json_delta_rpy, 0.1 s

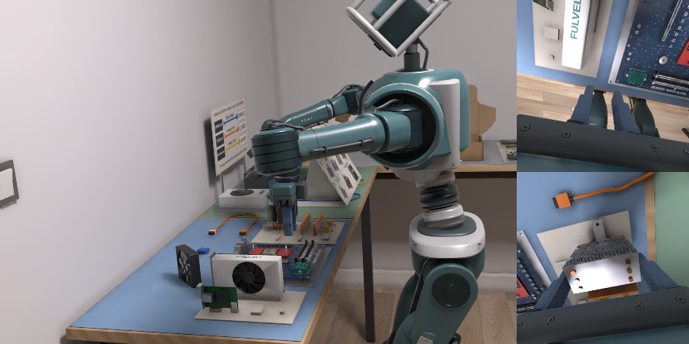R 464 -312 114, 0 0 -100, -1 -100 0, 91. L 318 160 159, 0 0 -100, -2 -100 0, 28. Base. Camera -23 1584 638, 27 -94 -22, -96 -26 -8

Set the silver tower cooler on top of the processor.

{"right": {"position": {"x": -1.8, "y": 11.4, "z": 9.2}, "grip": 0.73}}
